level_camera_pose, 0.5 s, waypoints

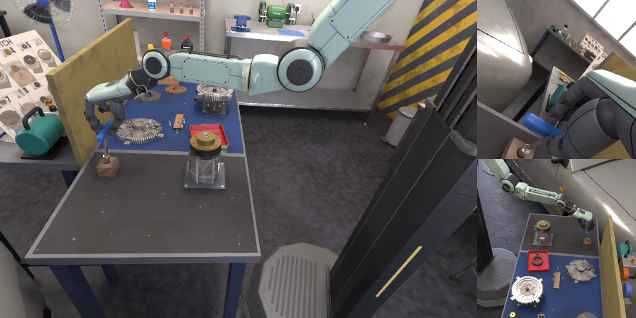R -349 420 648, -23 97 1, -97 -23 3, 12, tips 20 38 149, 31 68 150, 8 70 150, -14 52 68. Base. Camera 582, 6 61 79, 100 -9 0
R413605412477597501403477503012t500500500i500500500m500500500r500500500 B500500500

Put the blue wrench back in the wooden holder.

R407606412495600502400495502000t500519494i498489496m500494497
